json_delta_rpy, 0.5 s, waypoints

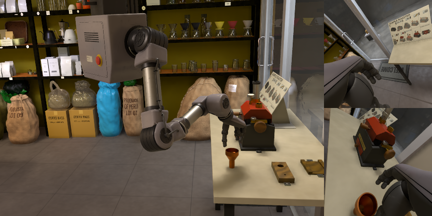R 366 -334 126, 0 0 -100, 100 0 0, 76, tips 15 1 124, 25 92 125, 5 92 125, -11 40 66, -27 38 59. L 490 410 432, 0 0 -100, -100 0 0, 55, tips 15 -12 124, 24 -82 125, 5 -82 125, -11 -40 66, -27 -38 59. Base. Camera -661 -1195 662, 58 77 -27, 79 -61 -5

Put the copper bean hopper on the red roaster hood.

{"right": {"position": {"x": 1.1, "y": 0.6, "z": -49.8}, "thumb": {"thumb_x": 0.1, "thumb_y": 0.1, "thumb_z": 0.0}, "index": {"index_x": 0.1, "index_y": 0.2, "index_z": 0.0}, "middle": {"middle_x": 0.0, "middle_y": 0.5, "middle_z": 0.0}, "ring": {"ring_x": -0.2, "ring_y": 0.0, "ring_z": -0.3}, "little": {"little_x": 0.0, "little_y": 0.0, "little_z": 0.1}}, "left": {"position": {"x": 0.2, "y": -0.1, "z": 0.0}, "thumb": {"thumb_x": -0.1, "thumb_y": -0.1, "thumb_z": 0.0}, "index": {"index_x": -0.1, "index_y": -0.5, "index_z": 0.0}, "middle": {"middle_x": 0.0, "middle_y": 0.2, "middle_z": 0.0}, "ring": {"ring_x": -0.1, "ring_y": 0.0, "ring_z": 0.1}, "little": {"little_x": 0.0, "little_y": 0.0, "little_z": 0.1}}, "base": {"forward": 0.0, "left": 0.1, "turn_left": 0.0}}
